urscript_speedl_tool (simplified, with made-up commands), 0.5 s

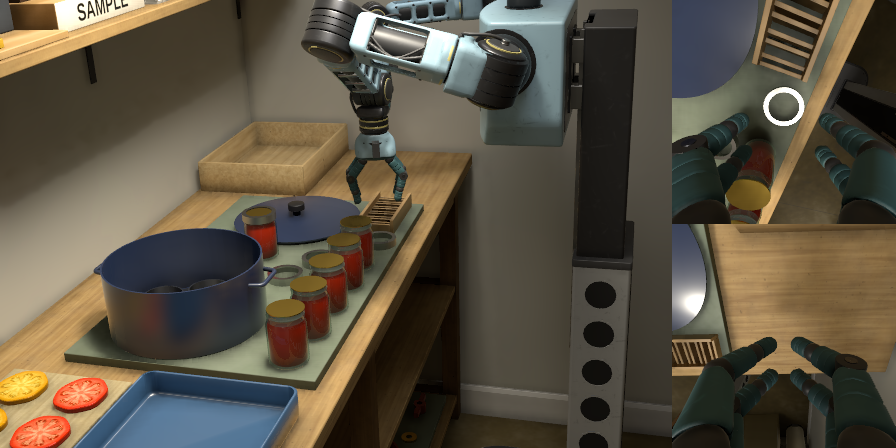R 69 568 2196, 0 100 0, 31 0 95, 13, tips 19 -14 131, 19 14 131, -19 14 131, -19 -14 131. L 46 645 1788, 0 100 0, 100 0 1, 66, tips 19 41 131, 19 -41 131, -19 -42 131, -19 41 131. Base. Camera 777, -2 37 93, 100 6 0

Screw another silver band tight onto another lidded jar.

right: speedl(in_tool([0.000, 0.000, 0.000, 0.00, 0.00, 0.00]), a=5)
right: rq_move(227)
right: set_thumb([0.000, 0.000, 0.000])
right: set_index([0.000, 0.000, 0.000])
right: set_middle([0.000, 0.000, 0.000])
right: set_ring([0.000, 0.000, 0.000])
left: speedl(in_tool([-0.001, 0.000, 0.149, 0.00, 0.00, 0.00]), a=5)
left: rq_move(101)
left: set_thumb([0.000, 0.000, 0.000])
left: set_index([0.000, 0.000, 0.000])
left: set_middle([0.000, 0.000, 0.000])
left: set_ring([0.000, 0.000, 0.000])
set_base([0.000, 0.000, 0.000])
